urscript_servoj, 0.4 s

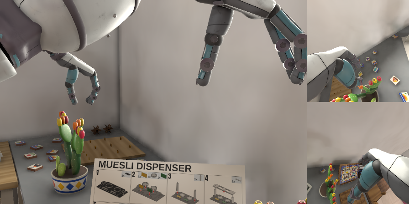R joints 71 69 -32 92 47 -91 42, 696 -652 560, 8 -6 -99, 80 -59 10, 119, tips 21 -14 152, 30 130 154, 6 130 155. L joints 109 46 -101 133 56 -88 98, 543 100 381, -2 3 -100, -99 -15 1, 34, tips 21 -30 153, 34 -85 155, 9 -85 155. Torso joints 558. Camera 363 -1115 629, 34 92 -21, 94 -35 1
servoj([1.2329, 1.1965, -0.5520, 1.6017, 0.8198, -1.5902, 0.7339]) # right
rq_move(0) # right
set_thumb([0.021, -0.014, 0.152]) # right
set_index([0.030, 0.130, 0.154]) # right
set_middle([0.006, 0.130, 0.155]) # right
servoj([1.9018, 0.8002, -1.7701, 2.3227, 0.9794, -1.5442, 1.7026]) # left
rq_move(182) # left
set_thumb([0.021, -0.030, 0.153]) # left
set_index([0.034, -0.085, 0.155]) # left
set_middle([0.009, -0.085, 0.155]) # left
set_torso([0.558])

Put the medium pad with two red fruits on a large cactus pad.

servoj([1.2335, 1.1970, -0.5514, 1.6028, 0.8200, -1.5908, 0.7340]) # right
servoj([1.9345, 0.8027, -1.7397, 2.2838, 1.0339, -1.5427, 1.6495]) # left
rq_move(181) # left
set_index([0.034, -0.086, 0.155]) # left
set_middle([0.009, -0.085, 0.154]) # left
